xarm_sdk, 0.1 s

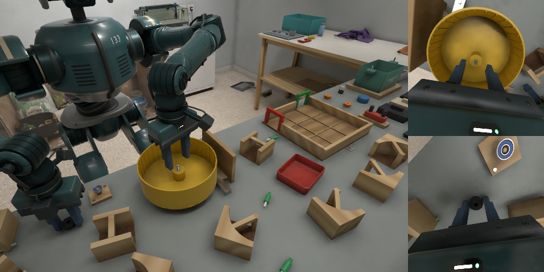R 442 -268 15, 0 0 -100, 48 88 0, 34. L 512 -2 96, 0 0 -100, 12 -99 0, 45. Base. Camera 880 -225 477, -61 52 -59, 66 75 -2
right.set_servo_cartesian([441.9, -267.5, 15.2, 179.8, 0.1, 151.5])
right.set_gripper_position(260)
left.set_servo_cartesian([511.5, -1.6, 96.1, 179.9, -0.1, 6.8])
left.set_gripper_position(350)
base.move(0.0, 0.0, 0.0)

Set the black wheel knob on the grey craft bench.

right.set_servo_cartesian([442.0, -267.5, 14.9, 179.8, 0.1, 151.6])
right.set_gripper_position(328)
left.set_servo_cartesian([509.8, -1.7, 65.7, 180.0, 0.0, 6.8])
base.move(-0.1, 0.0, 0.0)
